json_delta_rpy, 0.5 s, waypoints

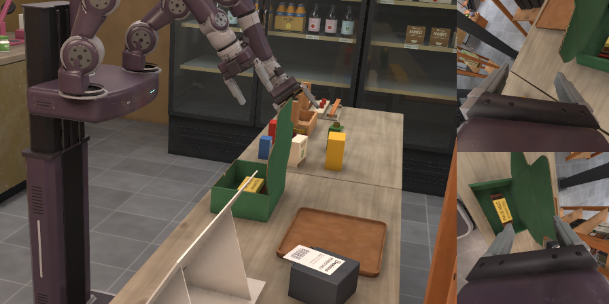R 503 -26 1155, 54 14 -83, 84 -6 54, 80. L 604 239 1044, 69 -44 -58, -72 -30 -62, 94. Base. Camera 846 -1540 1510, -25 91 -32, 96 28 6

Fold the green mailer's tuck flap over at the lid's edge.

{"right": {"position": {"x": 58.8, "y": -59.6, "z": -15.2}, "rotation": {"roll": 9.3, "pitch": -14.4, "yaw": 12.2}}, "left": {"position": {"x": 0.8, "y": 0.2, "z": 0.6}, "rotation": {"roll": 0.0, "pitch": -0.2, "yaw": 0.1}}, "base": {"forward": -0.1, "left": 0.2, "turn_left": 0.0}}
